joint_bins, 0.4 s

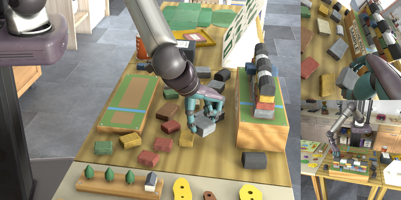R joints 33 58 -19 80 -108 -55 49, 538 -323 64, 9 -11 -99, 80 60 0, 44, tips 15 16 124, 24 75 125, 6 75 125, -10 40 61, -21 40 55. Torso joints 630. Base. Camera 332 -1174 627, 7 87 -49, 100 -8 0

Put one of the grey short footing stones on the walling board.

128 92 135 205 189 172 96 77 128 128 128 128 128 128 128 129 128 128 129 125 127 128 126 128 128 128 128
